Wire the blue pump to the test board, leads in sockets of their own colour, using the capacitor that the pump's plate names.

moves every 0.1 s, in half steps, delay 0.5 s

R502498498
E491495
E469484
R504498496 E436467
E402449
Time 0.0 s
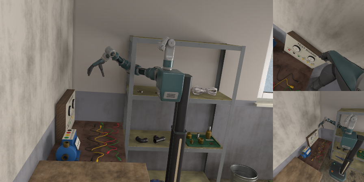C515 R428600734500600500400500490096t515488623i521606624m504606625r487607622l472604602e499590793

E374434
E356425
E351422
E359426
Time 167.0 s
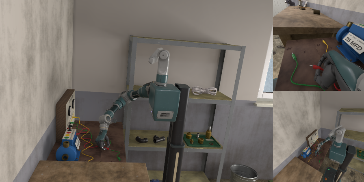C515 R467709634539590481450503414001t518534606i519557608m507545562r490543556l478542551e493640736

R447432483516494547500i500495497
R447438483518494545500
R445442483518494545500
R440448483518494547500e469480474
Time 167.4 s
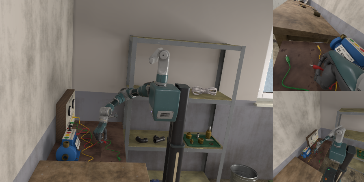C515 R458694633518598490452500412001t518534606i519557608m507545562r490543556l478542551e489634736

R438452483518494547500
R438458481518494547500
R436462482518494547500
R434466482516494547500i501494497
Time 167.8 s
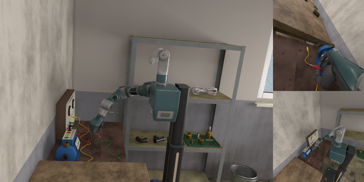C515 R445681631485599502457495410001t518534606i519557608m507545562r490543556l478542551e483630731

R432470483516494547500
R430476482518494547500t501506497
R428482482518494545500t501507497i502492496
R431492486515494542500t501508496i502491495
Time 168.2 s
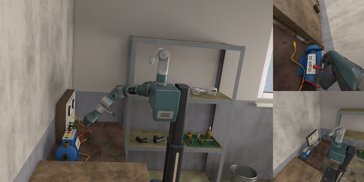C515 R430672628453588512463494407001t518534606i519557608m507545562r490543556l478542551e477628725

R440502489512496534500t501510495i502490494e491512478
R452508492508498520500t501511495i502489494
R460508493503498511500
R478506496t500507497i499492496
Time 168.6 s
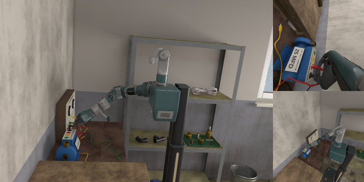C515 R414666624427566519469494405001t518534606i519557608m507545562r490543556l478542551e473630719

Rt501506497i494495498
hold
Ri499493497
Rt501507497
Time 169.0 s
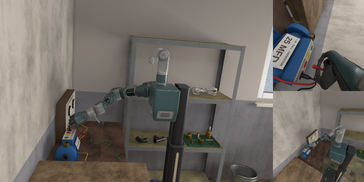C515 R402667623417552521472495404000t517534606i526555608m507545562r490543556l478542551e472632714

R501500498
hold
hold
R499508498505500496500
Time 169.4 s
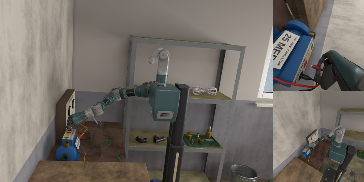C515 R401667623417551521472494404001t517534606i519556609m507545562r490543556l478542551e472632714

R495518497509500495500
R495518497
R499512498
R504510499
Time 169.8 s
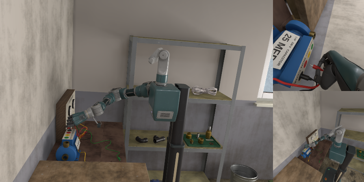C515 R401667623417551521472494404001t517534607i518556609m507545562r490543556l478542551e472632714

R504510499
R503510497
R503510497
Ri502492496
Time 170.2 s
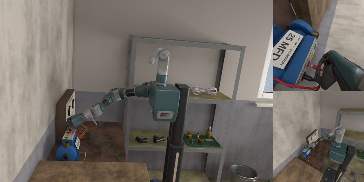C515 R400671623418552523472499404001t517534607i518556609m507545562r490543556l478542551e471632713

Rt502509496i502491495
Rt502510495i502490494
Rt502511494i502489493
R504506499t502514493i502486491
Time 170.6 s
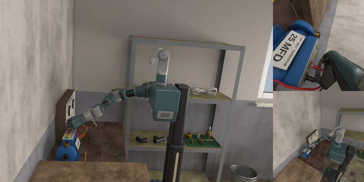C515 R400673623418552523472498404001t517534606i518556609m507545562r490543556l478542551e471633712

R508508500t503518490i503482488
R513512502i500482487
R514518504t504518489
R511524503
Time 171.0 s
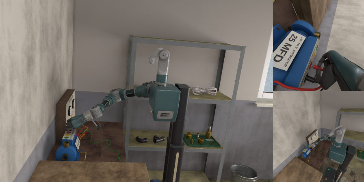C515 R400673623418552523472498404001t517534606i520556609m507545562r490543556l478542551e471633712

R507528504
R504532507
R503536510
R503540511
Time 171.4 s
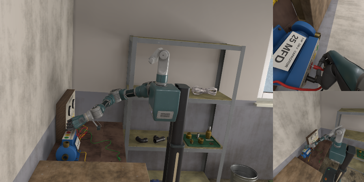C515 R401673623417552523472498404000t516535606i518556609m507545562r490543556l478542551e472634713

hold
R503534510
hold
hold
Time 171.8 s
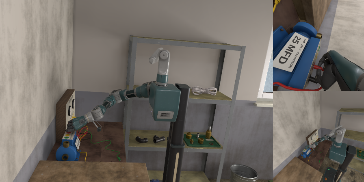C515 R402676623417551522473497404000t515536605i518557609m507545562r490543556l478542551e473636713

R503512503t505515493i504481489e496490499
R504494499t505514493i504482489
R505490496t505509496i503488492m500500503r500499502l500499501
Rt502500499i500500497m500499506r500499504l501499503
Rt501494500i499508498m500499510r501496507l501498507
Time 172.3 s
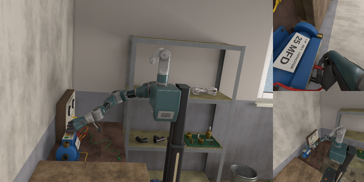C515 R402676623417551522473497404000t514536605i518558609m507545562r490543556l478542551e473637713

R506500500502500499500t500493500i496509498m500499509r500498508l501498506
Rt500491502i498508500
Rt499496501i498503500l500499502
Ri499500500l500500502
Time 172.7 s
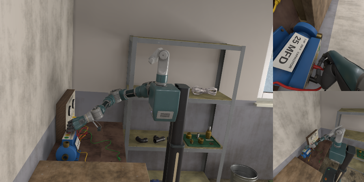C515 R402675623418552523472498404001t518535606i522558609m507544565r490542558l478541552e472634713

Rr500500501
R503498497
R507498496
R519498494
